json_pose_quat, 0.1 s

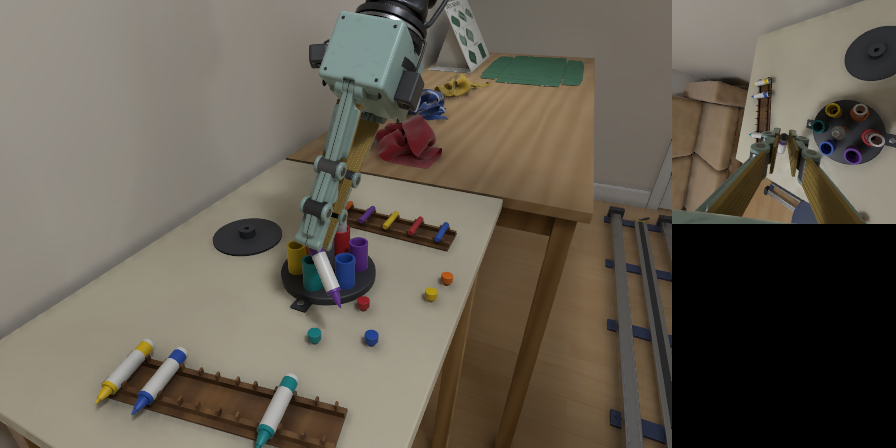R 728 33 132, 11 56 -82, 4 -83 -56, 16. Camera 497 432 407, 40 -77 -50, -89 -45 -2
{"arm": {"position": [0.728, 0.033, 0.132], "rotation": [0.291, -0.955, -0.001, -0.059], "gripper": 0.016}}

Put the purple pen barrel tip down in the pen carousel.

{"arm": {"position": [0.726, 0.014, 0.142], "rotation": [0.277, -0.947, -0.115, -0.119], "gripper": 0.007}}
